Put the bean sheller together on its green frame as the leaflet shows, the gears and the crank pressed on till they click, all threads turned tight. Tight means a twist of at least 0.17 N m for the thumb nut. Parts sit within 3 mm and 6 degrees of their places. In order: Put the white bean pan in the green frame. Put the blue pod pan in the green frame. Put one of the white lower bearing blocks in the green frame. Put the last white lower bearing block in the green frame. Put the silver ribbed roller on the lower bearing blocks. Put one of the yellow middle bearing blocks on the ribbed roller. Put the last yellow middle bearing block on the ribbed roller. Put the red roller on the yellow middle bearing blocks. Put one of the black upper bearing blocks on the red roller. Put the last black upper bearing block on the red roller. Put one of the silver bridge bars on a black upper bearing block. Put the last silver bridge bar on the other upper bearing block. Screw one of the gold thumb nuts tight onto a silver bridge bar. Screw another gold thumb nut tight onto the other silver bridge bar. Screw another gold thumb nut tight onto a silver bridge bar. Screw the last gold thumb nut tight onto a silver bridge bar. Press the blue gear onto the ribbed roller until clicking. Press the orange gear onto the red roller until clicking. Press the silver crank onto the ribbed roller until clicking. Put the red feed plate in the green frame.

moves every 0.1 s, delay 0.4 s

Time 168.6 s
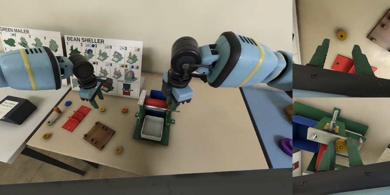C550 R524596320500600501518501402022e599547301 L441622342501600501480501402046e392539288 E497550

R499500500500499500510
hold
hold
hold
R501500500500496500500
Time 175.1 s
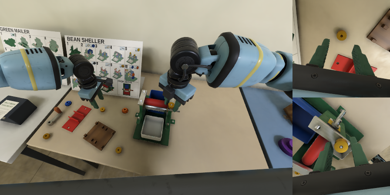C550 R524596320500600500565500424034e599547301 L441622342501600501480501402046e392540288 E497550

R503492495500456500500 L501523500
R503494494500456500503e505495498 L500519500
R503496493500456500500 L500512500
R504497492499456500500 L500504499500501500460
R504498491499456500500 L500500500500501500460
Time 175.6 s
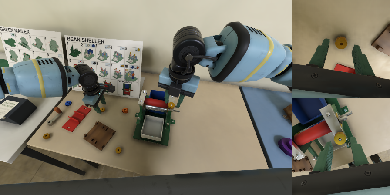C550 R525589318500600501597500475034e599544300 L441635341501600501480501402046e394547289 E497550

R505499490500456500503 L500500500500500500463
R505501489500456500500 L500500500
R505502490500456500500
R504503490500456500500
R504503490499456500504e506501497
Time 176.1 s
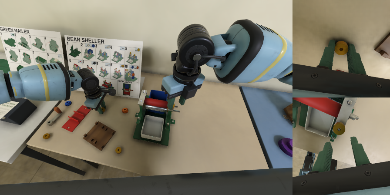C550 R527588314500600500584499555040e602543299 L441638341501600501480501402024e395548289 E497550

R505505490499456500500e506501497
R505506490500456500500e506503497
R504506491500456500500e505505497 Le501497501
R503507492500456500500e504505497
R503509493500456500500e504505497
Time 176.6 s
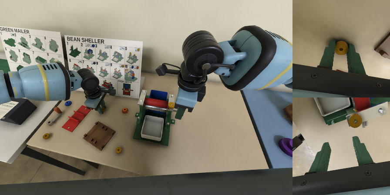C550 R530589308501600500515500599044e605545297 L441637341501600501480501402024e395548289 E497550

R503510495500456500500
R502509497500456500500 L500500500
R501509497499459500500
R500506499500474500500
hold
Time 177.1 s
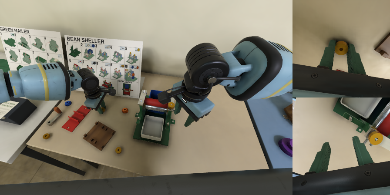C550 R532594304501600501437500577044e608548296 L441637341501600501480501402024e395547289 E497550

hold
hold
L504484500500498500500
L509467499500496500500
L518458499499496500500
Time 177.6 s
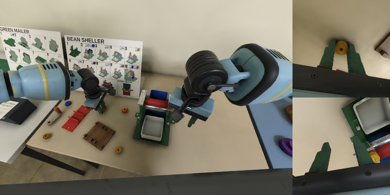C550 R532596303501600501412500547044e608549296 L441637341501600501480501402024e395547289 E497550

L526459498499496500500e511477506
L533459499500495500500
L535461499500495501500
L537464498500496500500
L538466498500496500500
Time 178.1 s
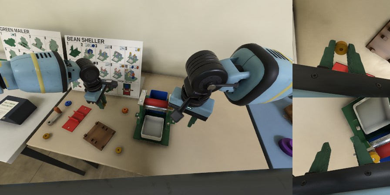C550 R532596303501600501412500547044e608549296 L449621341502600500486501401024e397539290 E497550

L540467499500496500500e529482509
L541468499500496500500e531482508
L543469498500496500500e533484507
L544472498500496500500e534488506
L544478499500495500500e537492506
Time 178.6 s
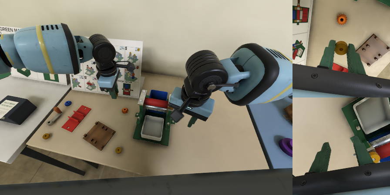C550 R532596303501600501412500547044e608549296 L470601340501600500494500400024e409529295 E497550

L541485499500494499500e536494505
L530500499500494499500e526499503
L516512500500495500500
L505511500
hold
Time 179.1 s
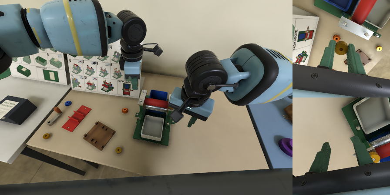C550 R532596303501600501412500547044e608549295 L495587340502600500504500400024e428523298 E497550

L500500500
hold
hold
L500504500
L500508500
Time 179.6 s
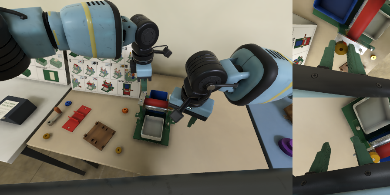C550 R532596303501600501412500547044e608549296 L498591340502600500508500400024e432525299 E497550

L500510500
L500510500
L500509499
L500508500
hold
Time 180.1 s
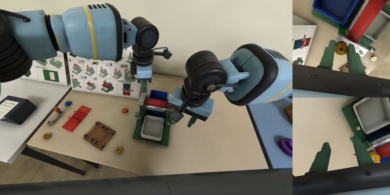C550 R532596303501600501412500547044e608549296 L498595340502600500508500400024e433526300 E497550

hold
R500501500
hold
L500502500500504499500
L500502500500524500500
L500502500500545500500e499505501
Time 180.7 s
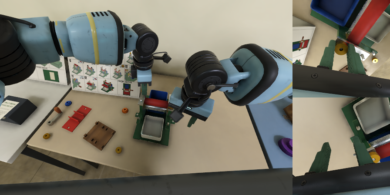C550 R532596304501600501412500547044e608549296 L498597340502600500508500400024e433528300 E497550

L500502500500555500500
L500502500500558500500
L500501500500558500500e499505501
L500501500500557500500
L500501500500558500500e499503500
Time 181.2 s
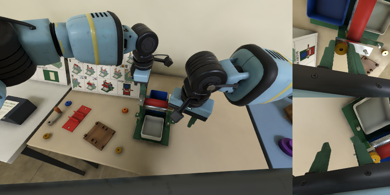C550 R532596303501600501412500547044e608549296 L498597340502600500454501411024e432530300 E497550

L500501500500558500500
L500501501500557500500
L501501501500557500500e499505500
L501501501501557499500
L501501500500557499500
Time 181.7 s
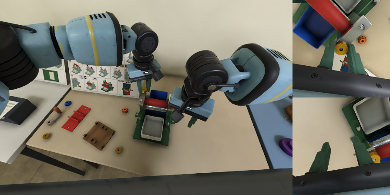C550 R532596303501600501412500547044e608549296 L498597339502600500401501489024e431532300 E497550

L501501500500557500500e499503500
L501501500500557500500
L501501500500558500500e500503500
L501501500500558500500
L501501500500557500500
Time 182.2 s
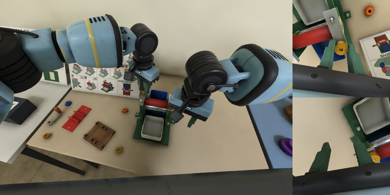C550 R532596303501600501412500547044e608549296 L498597340502600500443501582024e431535301 E497550

L501501500500557500500e499502500
L501500500500557500500
L501500500501557500500
L501500500500557499500e499502500
L501500500500557499500
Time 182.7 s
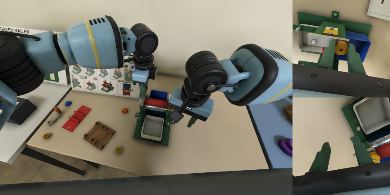C550 R532596303501600501412500547044e608549296 L497597340501600499555500583024e431536301 E497550

L501500500501558500500e500501500
L501500500500557500500
L501500500500557499500e499501500
L501500500500553499500
L501500500500533500500
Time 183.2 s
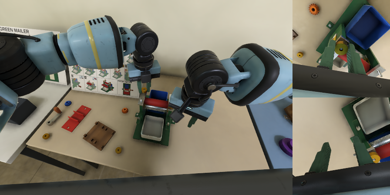C550 R532596303501600501412500547044e608549295 L497597339501600500600499502024e431538301 E497550

L501500500500512500500
hold
hold
L501500500500500499510
L501500500500500499508
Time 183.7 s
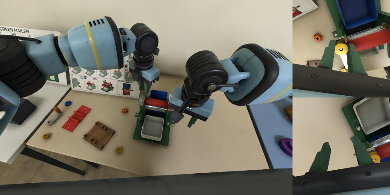C550 R532596303501600501412500547044e608549295 L498597339501600500569499427024e431538301 E497550

L500500500500499500500
hold
L499500500500496500500
L499500500500476500500
L500500500500455500500e501496500
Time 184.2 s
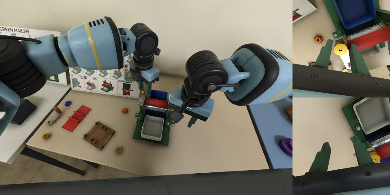C550 R532596303501600501412500547044e608549295 L498597339502600500568498427032e430539301 E497550

L500500500500446500500
L500499500500444500500
L500500500499443500500e501498500
L500500500499443500500
L500500500500444500500
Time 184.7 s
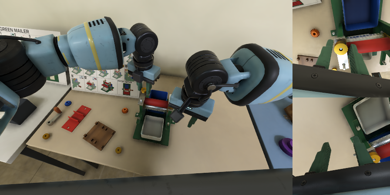C550 R532596303501600501412500547044e608549296 L498597339502600500597498474032e430538301 E497550

L500501500500444500500e501496500
L500500500500443500500
L500500500500444500500
L500500500500444500500e501497500
L500500500499443500500
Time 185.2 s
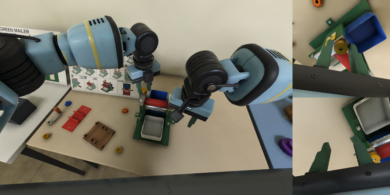C550 R532596303501600501412500547044e608549296 L498597339502600500576499565032e430537301 E497550

L500499500499443500500e502496500
L500500500500444500500
L500500500500444500500e499495499
L500501500500444500500
L500500500500443500500
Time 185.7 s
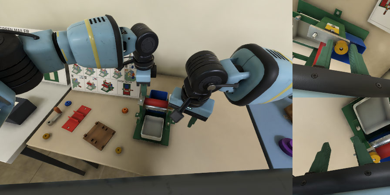C550 R532596303501600501412500547044e608549295 L498597339502600499469501595032e431535301 E497550

L500500500500443500500e500494499
L499500500500443500500
L500500500500443500500
L500500500500442499500e500494499
L500500500500440499500
